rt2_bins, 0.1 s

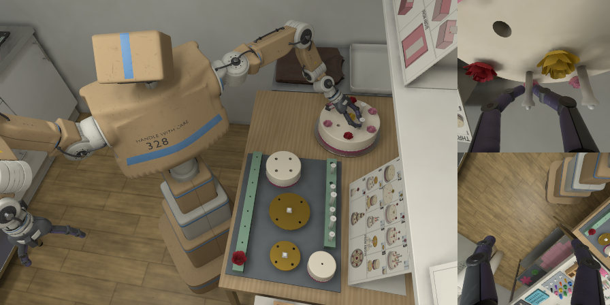R 307 -432 486, 0 0 -100, 0 100 0, 126, tips 0 -74 146, 0 74 147. L 214 756 130, 62 42 -66, -57 82 -2, 11, tips 0 5 146, 0 -22 147. Base. Camera 863 -104 1322, -55 20 -81, 48 87 -11

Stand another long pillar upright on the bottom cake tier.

0 128 128 128 128 128 128 0 128 128 128 128 128 128 128 128 128 128 128 128 197 128 138 128 128 123 128 128 128 128
